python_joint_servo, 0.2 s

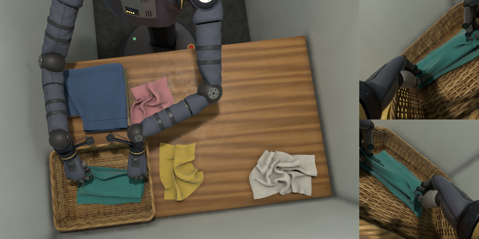R joints 56 20 -41 62 43 -52 7, 754 -141 58, 18 13 -97, 93 31 21, 0, tips 19 49 121, 23 62 127, 4 54 126, -12 48 121, -28 51 109. L joints 66 16 -74 74 16 -65 70, 721 51 59, 30 0 -95, -95 -8 -30, 0, tips 17 -41 125, 22 -54 127, 4 -47 126, -13 -47 121, -28 -49 109. Torso joints 640. Base. Camera 579 216 1169, -9 -1 -100, -15 99 0
right.servo_j([0.981, 0.341, -0.720, 1.086, 0.756, -0.909, 0.118])
right.gripper.move(0.000)
right.move_thumb(0.019, 0.049, 0.121)
right.move_index(0.023, 0.062, 0.127)
right.move_middle(0.004, 0.054, 0.126)
right.move_ring(-0.012, 0.048, 0.121)
right.move_little(-0.028, 0.051, 0.109)
left.servo_j([1.152, 0.282, -1.299, 1.291, 0.283, -1.138, 1.227])
left.gripper.move(0.000)
left.move_thumb(0.017, -0.041, 0.125)
left.move_index(0.022, -0.054, 0.127)
left.move_middle(0.004, -0.047, 0.126)
left.move_ring(-0.013, -0.047, 0.121)
left.move_little(-0.028, -0.049, 0.109)
torso.move(0.640)
base.move(0.000, 0.000, 0.000)

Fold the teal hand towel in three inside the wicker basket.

right.servo_j([0.989, 0.333, -0.712, 1.066, 0.759, -0.873, 0.102])
right.move_thumb(0.021, 0.080, 0.100)
right.move_index(0.019, 0.031, 0.112)
right.move_middle(0.005, 0.041, 0.119)
left.servo_j([1.161, 0.281, -1.291, 1.274, 0.278, -1.119, 1.222])
left.move_thumb(0.022, -0.087, 0.096)
left.move_index(0.018, -0.025, 0.111)
left.move_middle(0.006, -0.034, 0.117)
